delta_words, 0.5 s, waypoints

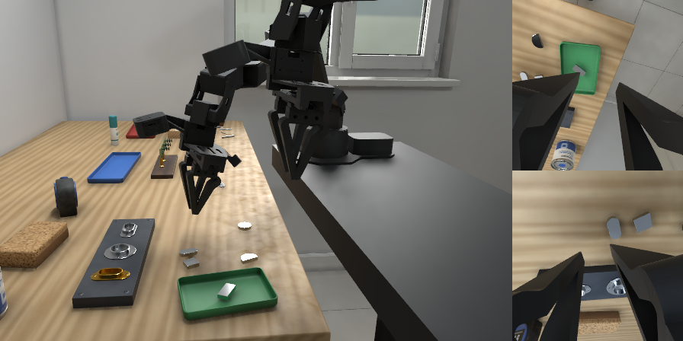R -100 262 646, -20 98 -10, 34 -3 -94, 24. L 44 146 491, -7 100 -4, 14 -3 -99, 33. Camera 338, 1 30 95, 100 -2 0

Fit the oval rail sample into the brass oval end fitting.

R right 15 up 28 away 100 cw 5 L left 63 down 60 away 53 tipnear 1 ccw 5 tipleft 9
